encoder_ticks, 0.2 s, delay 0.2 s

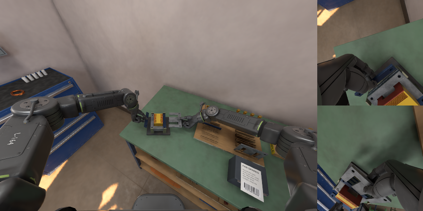R joints 63 50 -92 83 134 -42 94, 529 -124 924, 10 100 -2, 2 -2 -100, 0, tips 12 33 104, 19 46 105, 5 45 105, -9 36 47, -19 35 43. L joints 82 34 -102 87 94 -65 138, 532 82 930, -5 -76 -65, 0 -65 76, 1, tips 12 -32 104, 19 -45 105, 5 -46 105, -8 -36 47, -18 -35 43. Torso joints 789. Base. Head 0 46. Camera 136 -1 1461, 69 0 -72, 0 -100 0
2768,2622,1006,2995,3567,1566,3119,0,12,33,104,19,46,105,5,45,105,-9,36,47,-19,35,43,2985,2440,886,3033,3122,1310,3621,1,12,-32,104,19,-45,105,5,-46,105,-8,-36,47,-18,-35,43,789,0,0,2048,2048,2569

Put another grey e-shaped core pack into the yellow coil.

2737,2603,1031,2979,3589,1571,3076,0,13,49,97,18,37,101,5,36,100,-9,36,46,-18,35,43,2979,2425,886,3032,3108,1322,3618,0,14,-47,98,17,-37,101,4,-39,102,-8,-35,48,-18,-35,43,790,0,0,2048,2049,2569
